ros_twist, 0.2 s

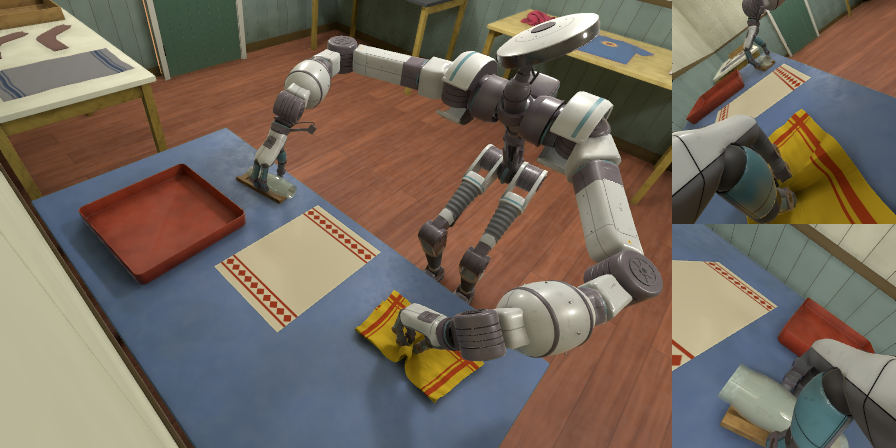R 731 -486 39, -1 0 -100, 100 10 -1, 50, tips 21 20 153, 30 91 154, 5 90 154. L 860 204 21, 1 -1 -100, 6 100 -1, 1, tips 21 -42 154, 30 -64 154, 5 -63 155. Base. Camera 1374 351 877, -55 -46 -70, -69 72 8

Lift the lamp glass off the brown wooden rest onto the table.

right_twist: {linear: {x: -0.002, y: -0.001, z: 0.021}, angular: {x: 0.00, y: 0.00, z: 0.00}}
right_gripper: {position: 0.035}
right_thumb: {thumb_x: 0.000, thumb_y: 0.000, thumb_z: 0.000}
right_index: {index_x: 0.000, index_y: 0.000, index_z: 0.000}
right_middle: {middle_x: 0.000, middle_y: 0.000, middle_z: 0.000}
left_twist: {linear: {x: 0.000, y: 0.000, z: 0.000}, angular: {x: 0.00, y: 0.00, z: 0.00}}
left_gripper: {position: 0.000}
left_thumb: {thumb_x: 0.000, thumb_y: 0.000, thumb_z: 0.000}
left_index: {index_x: 0.000, index_y: 0.000, index_z: 0.000}
left_middle: {middle_x: 0.000, middle_y: 0.000, middle_z: 0.000}
cmd_vel: {linear: {x: 0.000, y: 0.000}, angular: {z: 0.00}}
